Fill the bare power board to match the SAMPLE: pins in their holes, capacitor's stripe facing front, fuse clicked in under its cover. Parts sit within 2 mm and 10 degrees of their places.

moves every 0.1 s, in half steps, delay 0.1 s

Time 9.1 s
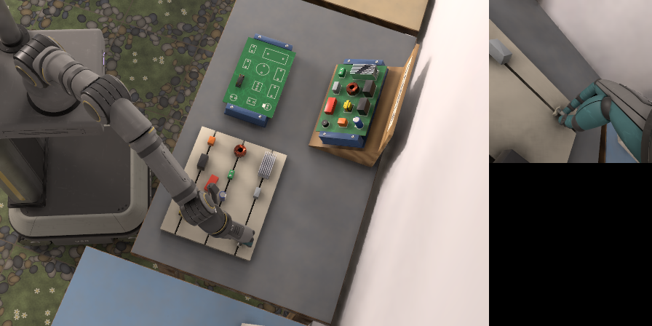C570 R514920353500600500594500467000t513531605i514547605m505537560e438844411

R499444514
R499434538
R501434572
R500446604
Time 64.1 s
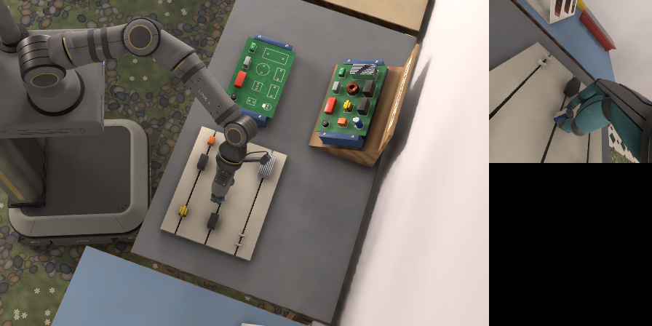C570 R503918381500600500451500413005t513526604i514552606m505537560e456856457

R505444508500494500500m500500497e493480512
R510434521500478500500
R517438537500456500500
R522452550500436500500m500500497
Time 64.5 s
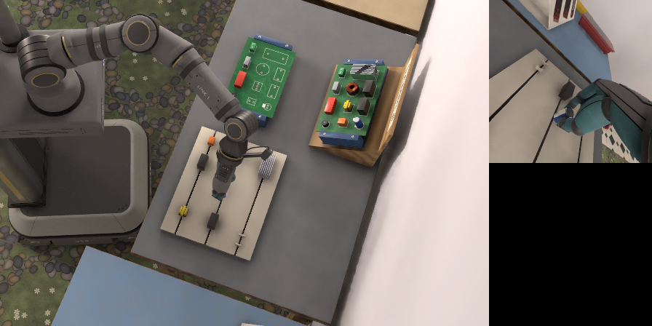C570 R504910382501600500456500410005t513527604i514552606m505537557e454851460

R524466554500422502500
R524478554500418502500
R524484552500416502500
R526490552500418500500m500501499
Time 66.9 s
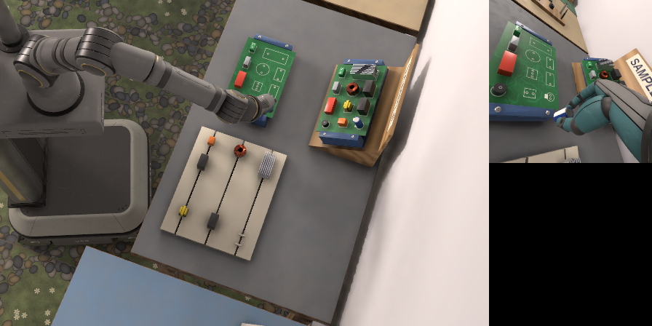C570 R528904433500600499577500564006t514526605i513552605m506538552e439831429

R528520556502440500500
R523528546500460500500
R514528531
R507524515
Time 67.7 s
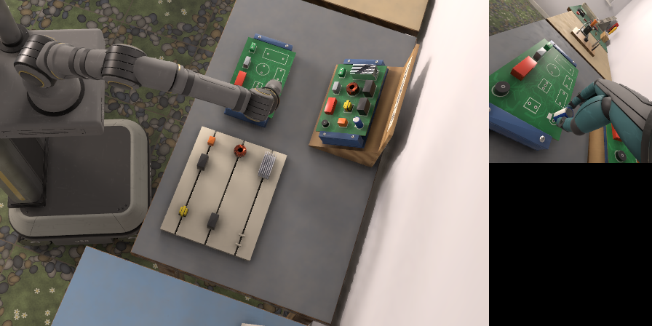C570 R532909442500600500550500586006t514526605i513552605m506538552e447842430

R500500500500494498500
R500500500500488496500
R500504500500488496500
R500506500
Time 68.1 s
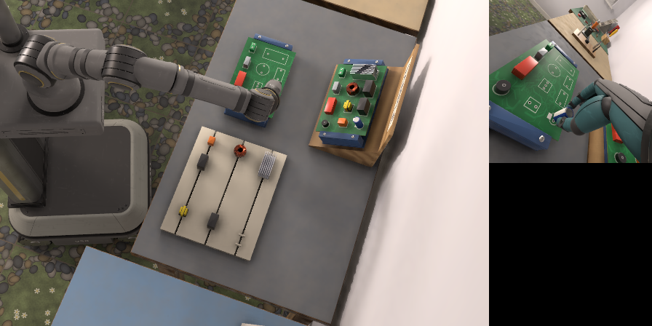C570 R533909442501600500547500588006t514526605i513552605m506538552e448842430

R500508500
R500508500
R500510500
R500512500
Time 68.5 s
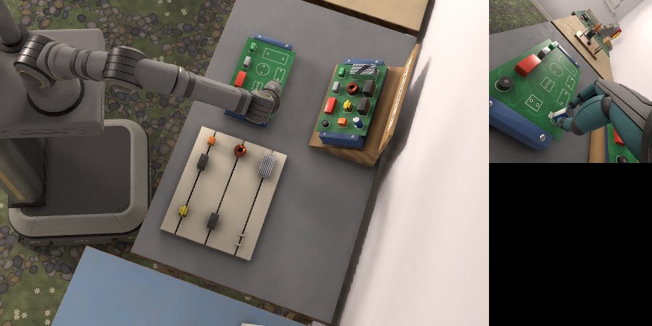C570 R533911442502600500546499589006t514526605i513552605m506538552e448843429

R500510500
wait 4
Rt499508498i501492498
R500498498t500503499i500497499
Rt500499500i500501500
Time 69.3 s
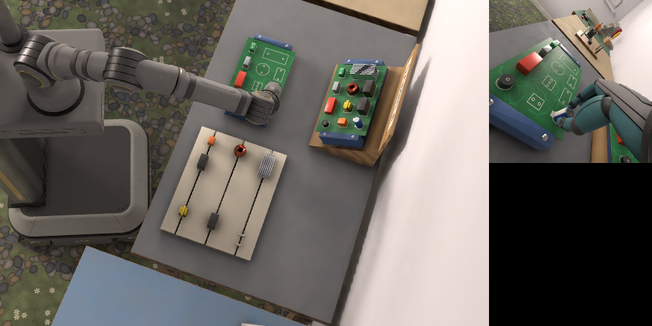C570 R533912442502600500546499589006t514526605i513552605m506538552e448844429

Rt500499500i500501500
Rt500498500i500502500
R500498500t500498500i500502500
R500496500t500495500i500505500m500500502
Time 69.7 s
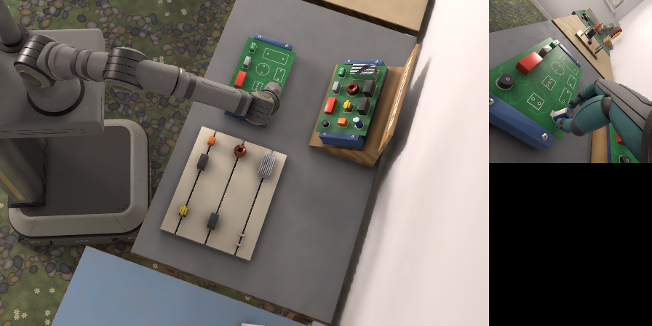C570 R533912442502600500546499589009t514524605i513554606m506538552e448844429

R500492500m500499505
R498482500m500498506
R496472498t499499500m500499506
R483462489500504500500m500500505
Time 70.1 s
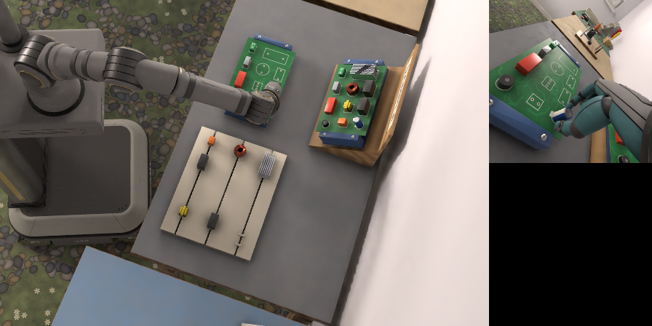C570 R533910442502600500546499589015t514520605i513559606m506536558e448843429

R465458479500512500500
R454466472500526500500
R450476470500538502500m500500501
R452488470500546502500
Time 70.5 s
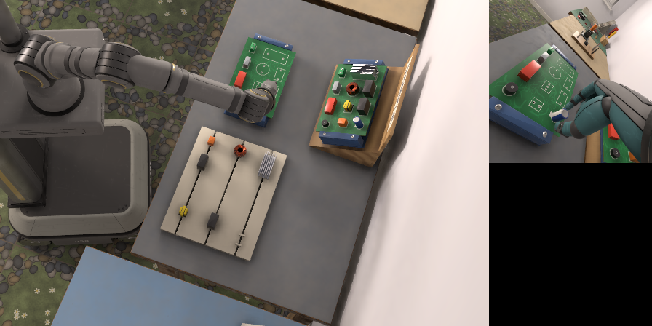C570 R528905439502600500553499585015t513520605i513559606m506536562e441833428

R454494470500550502500
R456498471500552500500
R456498473500552500500
R456498473500552500500
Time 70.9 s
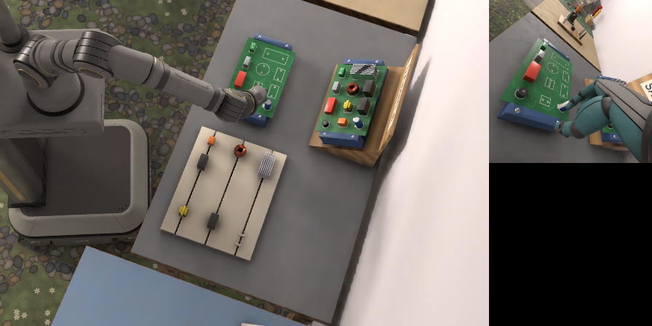C570 R520904435501600499574499568015t513520605i513559606m506536562e432823430

R456500473500552502500
R456500473502552502500
R458502473502552502500
R458502473502552500500
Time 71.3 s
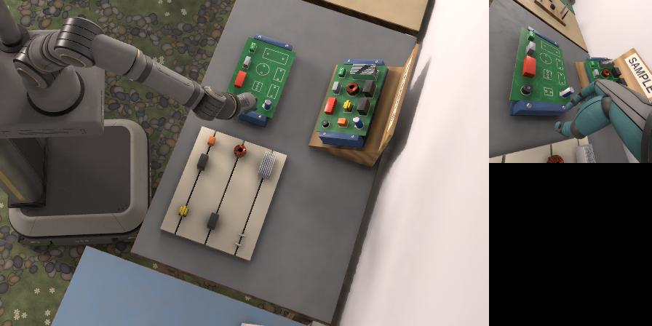C570 R513904430501600499590500544015t513520605i513559606m506536562e424817433

R458504473500552500500
R458506473500552500500
R458508475500552502500
R458512473500552502500
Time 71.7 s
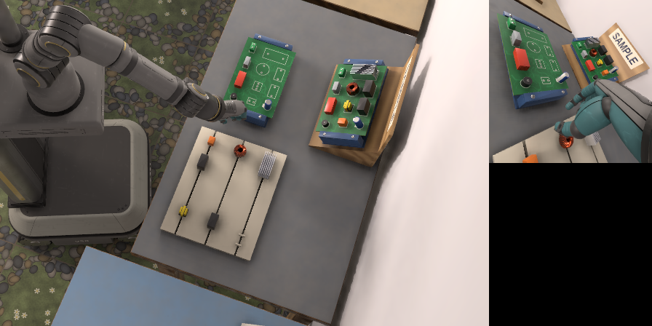C570 R507904426501600500599499517015t513520605i513559606m506536562e418813437

R460514475500552502500
R462520475500552500500
R464524477500552500500
R465536479500548500500
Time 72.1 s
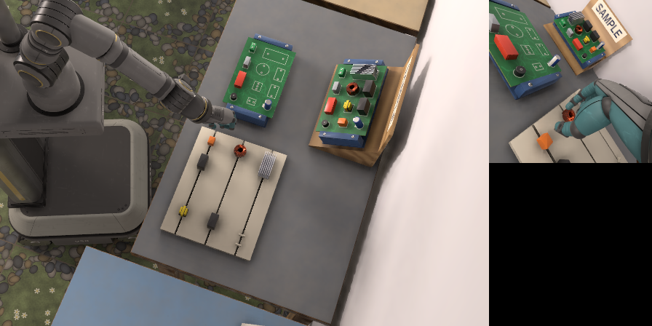C570 R500907422500600500599500488015t513520605i513559606m506536562e415811442

R469544482500540500500
R479546486500526500500
R489540491
hold
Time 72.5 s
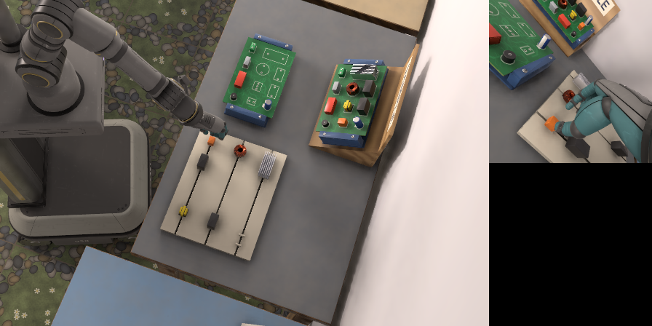C570 R496913419500600500595500467015t513520605i513559606m506536562e417812444

hold
R500504500
hold
hold
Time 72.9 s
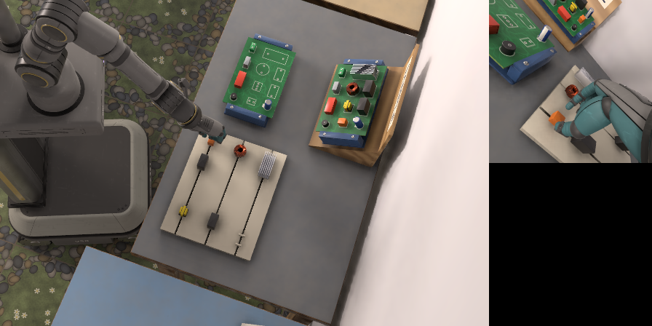C570 R495916419500600500594500466015t513520605i513559606m506536562e418812443

hold
R500512498
R500522498
R500528498
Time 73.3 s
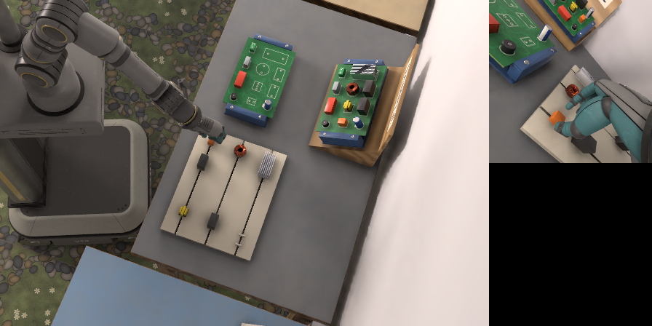C570 R495917419500600500594500466015t513520605i513559606m506536562e419813442

R502526500
hold
R502508502
hold
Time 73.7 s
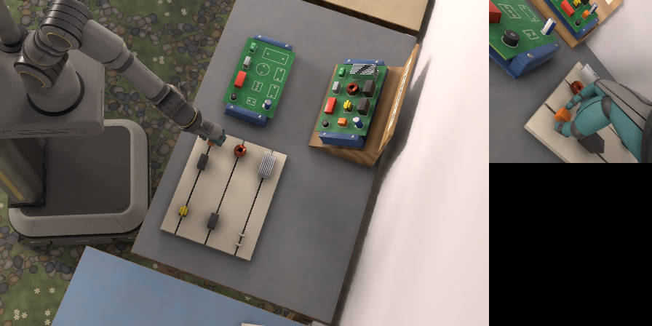C570 R495920419500600500594500466015t513520605i513559606m506536562e421814440

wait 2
Rt500506500i500494500
hold
Rt500505500i500494500
Rt500505500i500493500
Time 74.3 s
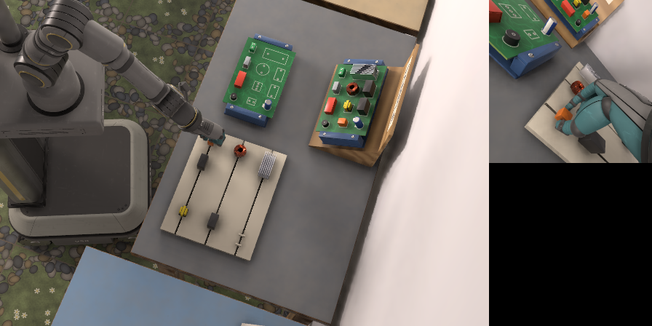C570 R495920419500600500594500467008t513524605i513554606m506536562e421814440

Rt500505500i501494500
Rt500501499i500497499
Rt500505498i501494498
Rt501510497i502490496m500500498
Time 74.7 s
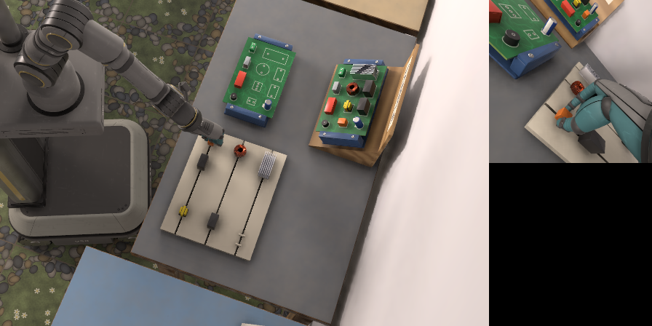C570 R495920419500600500594500467006t513526605i513551606m506536562e421814440

R500496498t501511497m500500497
R500484498t501511497i501490497
R502464500500498500500m500500497
R504442504500494500500
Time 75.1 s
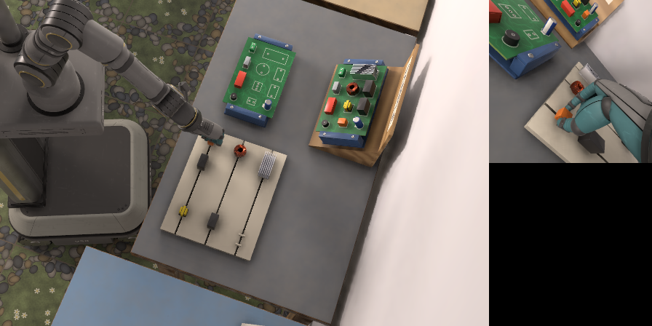C570 R495919419500600500594500467004t513527604i513550606m506536559e420813441

R509430509500482500500m500500497
R513434513500470500500
R517446515500458500500
R523456520500450500500m500500497e485498483
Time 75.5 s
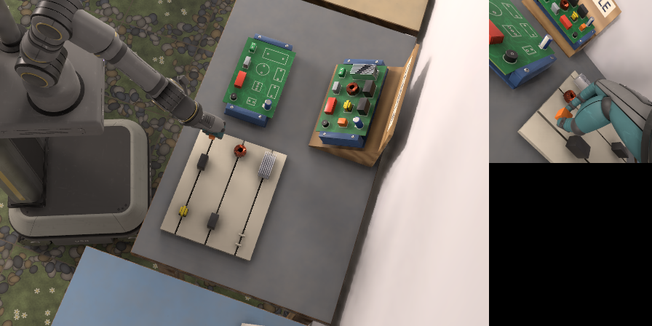C570 R497909421500600500597500476004t513527604i513550606m506536556e414811442

R526464524500448500500e497502484
R530470528500446500500
R530476530500448500500
R532480530502448500500m500501499
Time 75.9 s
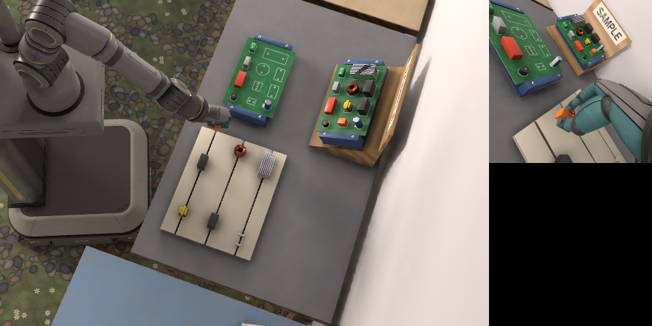C570 R500904424500600500600500504004t513527604i513550606m506536554e414811440

R532484532502448500500
R534488533502448500500
R534490533500448500500
R533494535500448500500
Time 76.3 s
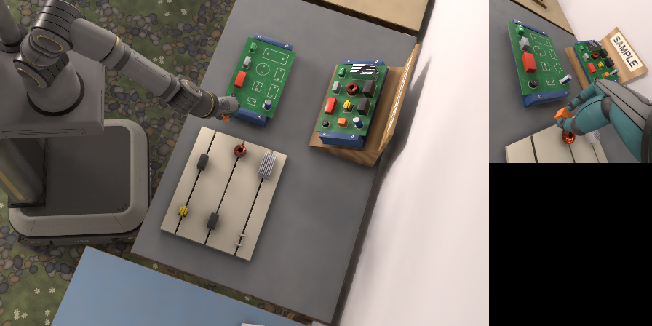C570 R505901430500600500594500533005t513527604i513550606m506537553e419814436

R533496535500448500500
R533498535500448500500
R534498533500448500500
R534500533500448500500
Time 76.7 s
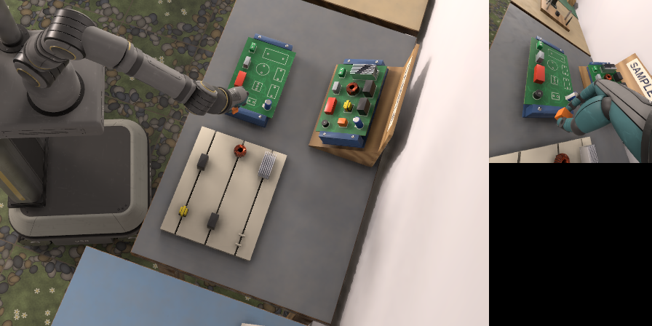C570 R511900435500600500581501558005t513527604i513550606m506538553e425818433

R533504535502448500500
R533508535502448498500
R534512533502448498500
R532516530500448498500
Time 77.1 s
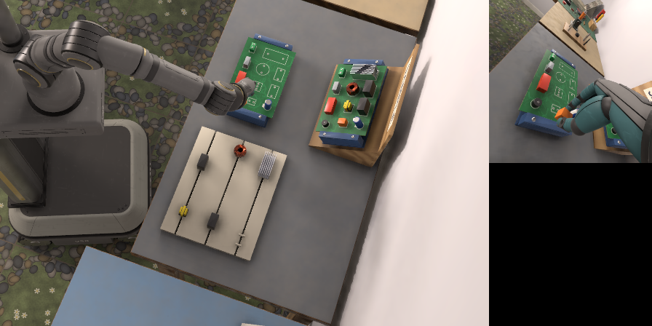C570 R516901441500600500561500579005t513527604i513550606m506538553e433824431

R528526528500452500500
R524540526500458500500
R519548519500470500500
R511544511500482500500
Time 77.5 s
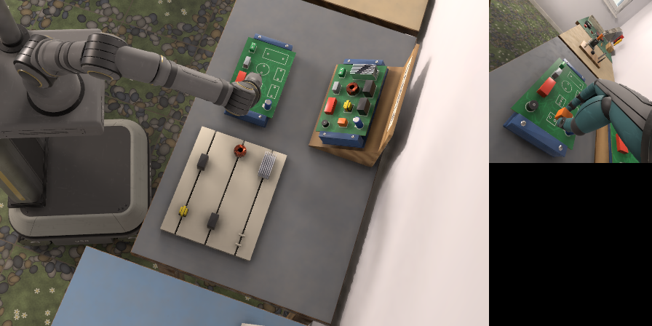C570 R520906445500600500539500592005t513527604i513550606m506538553e441833429

R506530504
R502516500
R500506500
hold
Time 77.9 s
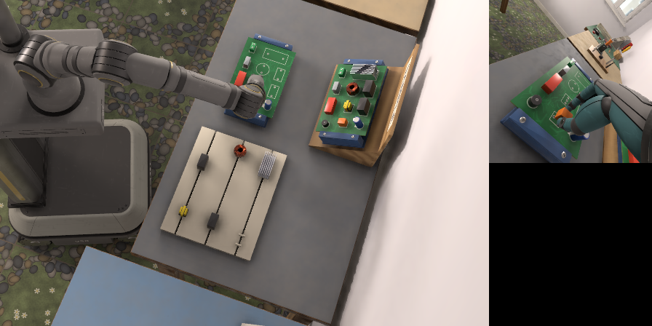C570 R522911446500600500533500594005t513527604i513550606m506538553e443836429

hold
hold
R500502500500502498500
R500504500502504498500
R500506500
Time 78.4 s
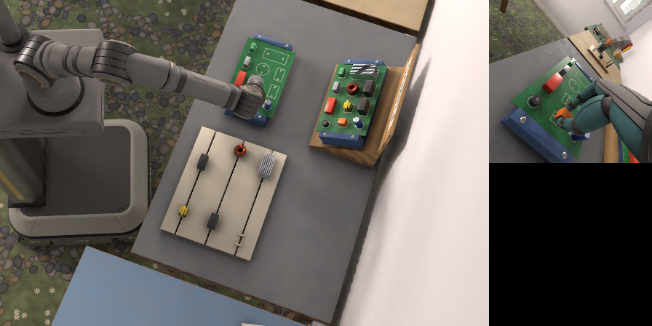C570 R521911446500600500534500594005t513527604i513550606m506538553e443835429

R500508500
R500512500
R500514500
hold
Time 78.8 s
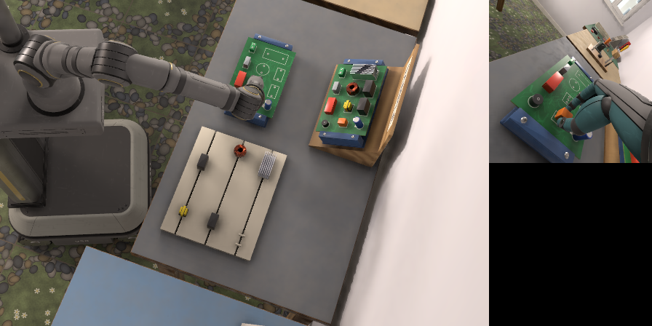C570 R522912446501600501535499594005t513527604i513550606m506538553e443836428

R498506498
hold
hold
hold
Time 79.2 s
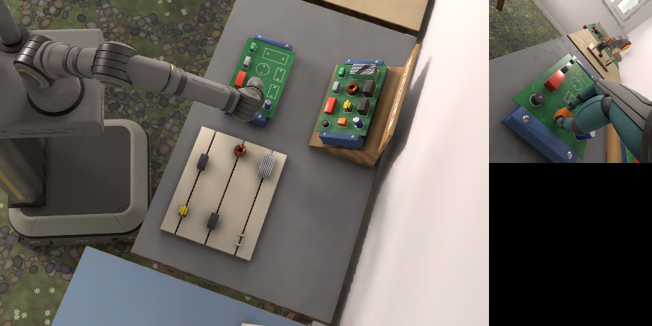C570 R521913446501600501535499594005t513527604i513550606m506538553e443836428

R500500500t501508498i501492498
R500498500t500503499i500497499
Rt500499500i500501500
Rt500499500i500501500
Rt500498500i500502500
Rt500498500i500502500
R500496500t500494500i499506500m500500501
R500490500t500496500i500506500m500498503
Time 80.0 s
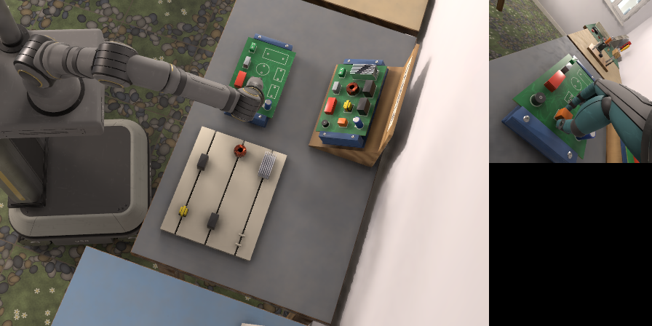C570 R521913446501600501535499594011t512523605i513555606m506537553e443836428

R500482500i500504499m500499506
R500472498
R493460485500502500500m499500505
R482452469500506500500m499500504
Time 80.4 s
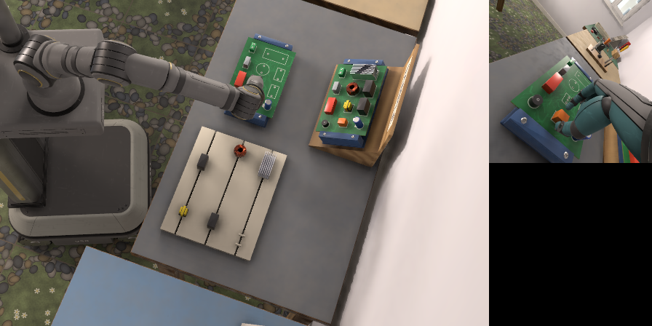C570 R521910446501600501535499594014t512520605i513559605m506536559e442835429

R466458443500516500500m500500502
R456468422500530500500i500499500m500501502
R450482414500540502500
R452490416500546502500
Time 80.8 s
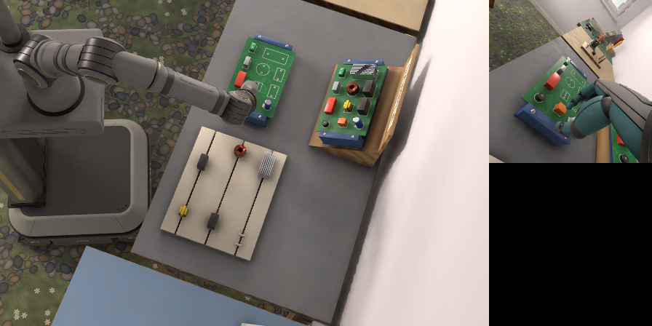C570 R515904436501600501547499588015t512520605i513558605m505537562e435828426

R454496420500550502500
R456498422500550500500
R456500422500550500500
R456500422500550500500
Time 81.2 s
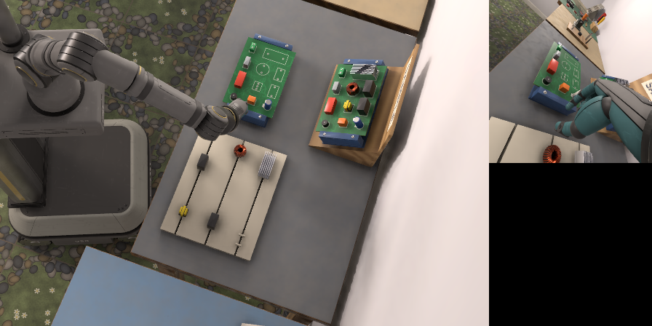C570 R508903423501600501569499572015t512520605i513558605m505537562e426821426

R456500424500550502500
R456500422500550502500
R456500422500550502500
R456500422500550500500
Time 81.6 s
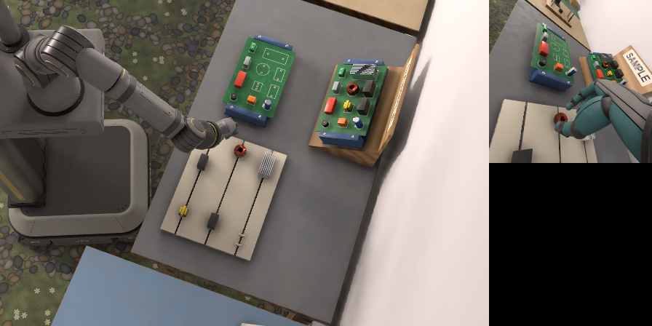C570 R501904411501600500586499550015t512520605i513558605m505537562e420818426

R456500424500550500500
R456500424500550500500
R458500425500550502500
R458500423500550502500
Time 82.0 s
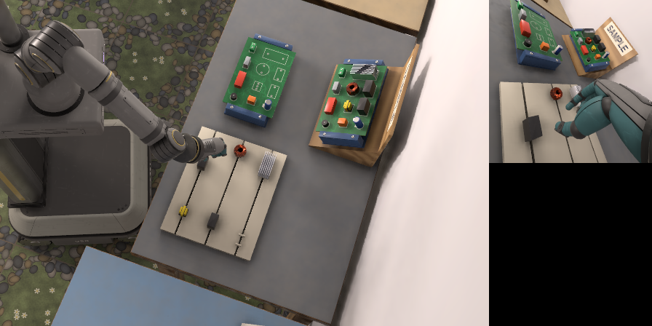C570 R494904399501600501597499525015t512520605i513558605m505537562e415815427

R458500423498550502500
R456504422498550500500
R456506424500550500500
R456512424500550500500
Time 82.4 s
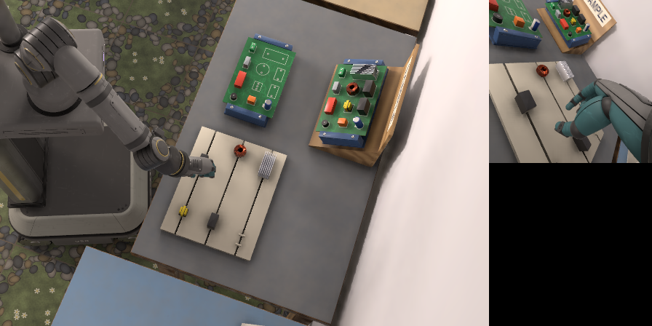C570 R487904386501600500600499497015t512520605i513558605m505537562e412814428

R456520422500550500500
R458530425500546502500
R463542435500536502500
R472548450500526502500
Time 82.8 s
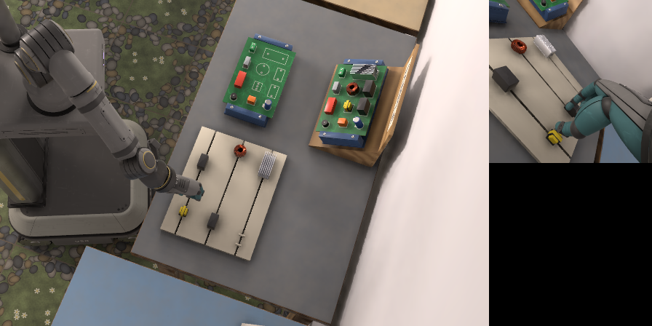C570 R480908375500600501596500472015t512520605i513558605m505537562e412815425

R484546471
R493538485
R498524496
hold
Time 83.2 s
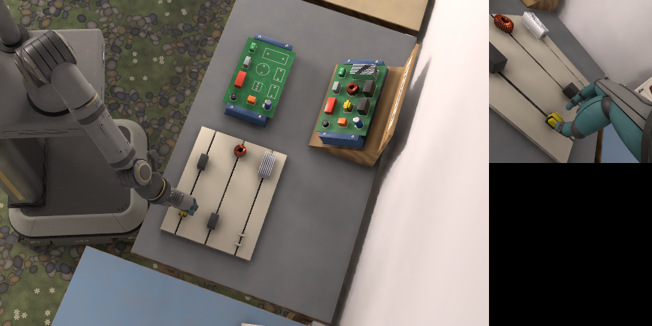C570 R478915371500600500594500466015t512520605i513558605m505537562e413817421

hold
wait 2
R502512500t500498500i500502500
R502524500
R500532500i500502500
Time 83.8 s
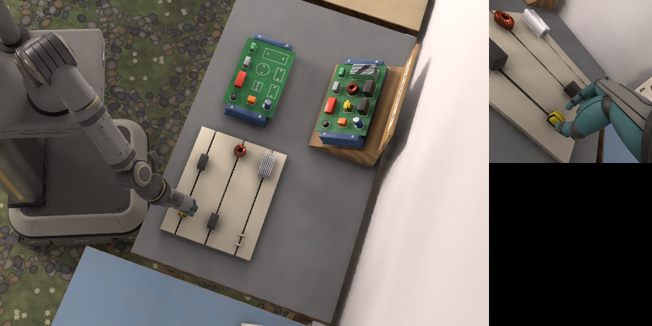C570 R478916371500600500594500466016t512519605i513559605m505537562e413818420

R500528500
R500520502
hold
hold
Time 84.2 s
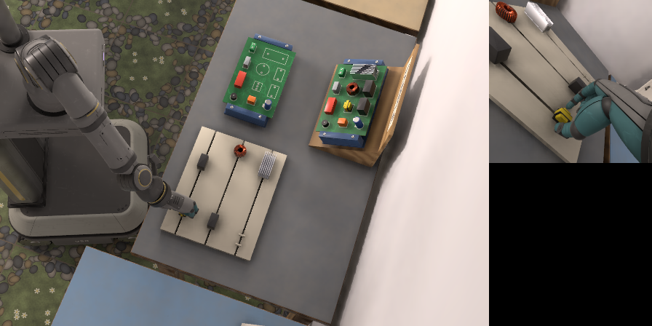C570 R478920371500600500594500466018t512518605i513560605m505537562e413819417

hold
hold
Rt501506500i500496500
hold
Ri500496500
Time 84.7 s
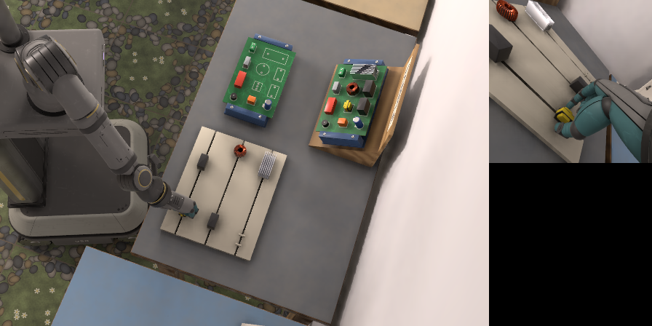C570 R478921371500600500594500466014t513521605i513559605m505537562e413819417

Rt500504500i500496500
Rt500504500i500496500
Rt500504500i500496500
Rt500502499i500498499
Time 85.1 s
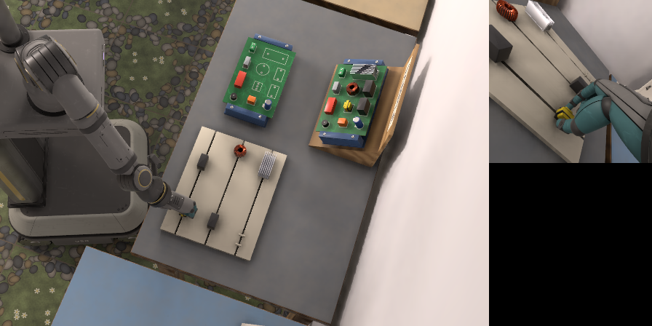C570 R478921371500600500594500466008t513525605i513555606m505537562e413819417

Rt500506498i501494498m500500498
Rt500509497i501491497m500500497
hold
R500494500m500500497
R500484500
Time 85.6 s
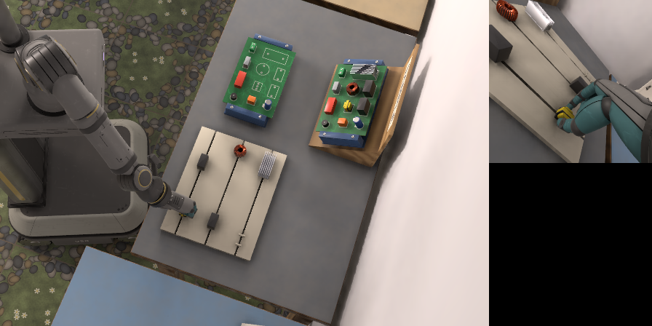C570 R478921371500600500594500466007t513526604i513554605m505537560e413819417

R502464502t501508498m500500497
R504444504
R513424519
R525414542m500500498
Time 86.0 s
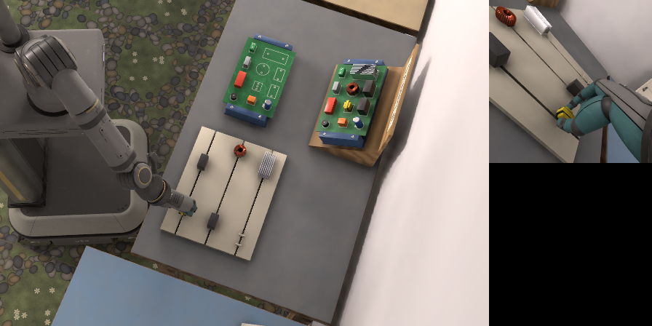C570 R478915371500600500594500466007t513526604i513554605m505537557e413816422

R541418571
R553434596
R562456613m500500498
R567476621
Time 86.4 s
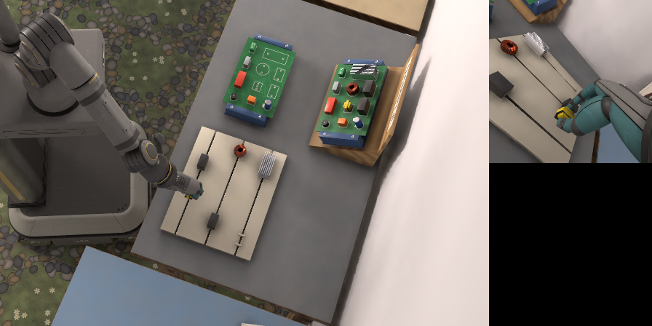C570 R484903382500600500594500466007t513526604i513554605m505537555e411812434

R569490624
R571496626
R571498626
R571498628
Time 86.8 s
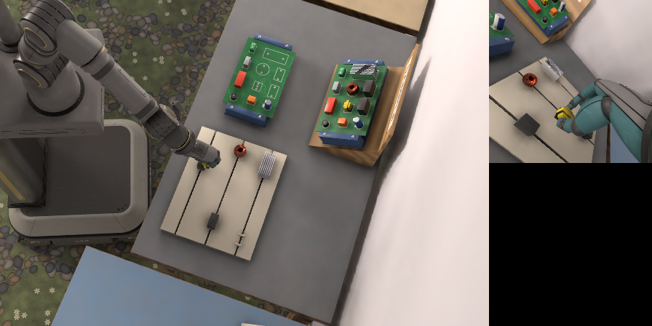C570 R495901402499600500594501466007t513526604i513554605m505537553e413811441

R571500628500500498500
R571500628
R571500628
R571498628
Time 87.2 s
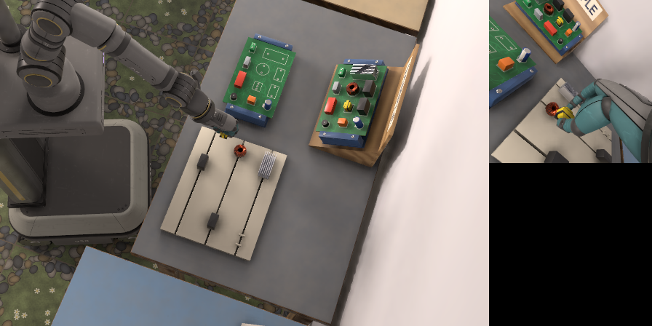C570 R506901422500600500594500467007t513526604i513554605m505537553e418812449

R571498628
R571500626
R567508619
R560520611
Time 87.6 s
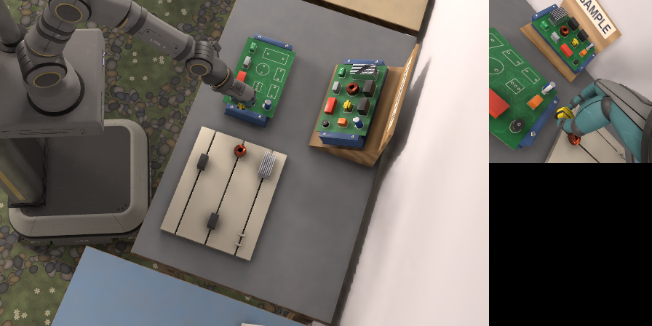C570 R517901442500600500594500466007t513526604i513554605m505537553e425816460

R549532590e540540559
R535546565
R521550538
R511544517
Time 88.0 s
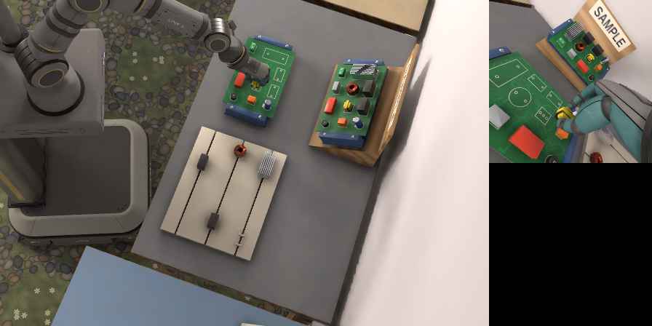C570 R525906456500600500594500466007t513526604i513554605m505537553e431822468

R504530506
hold
R500506498
hold
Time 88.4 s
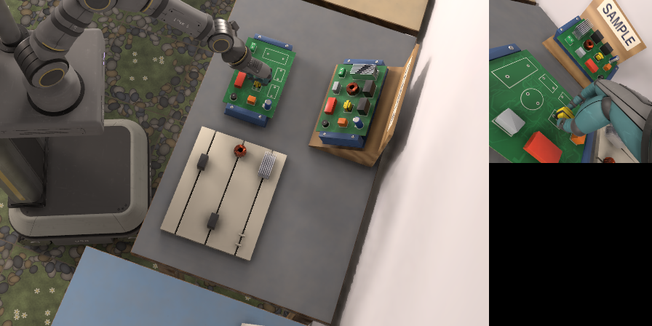C570 R526911458500600500594500466007t513526604i513554605m505537553e433824469

R500500498
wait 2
R500500498502500502500
hold
R500504498
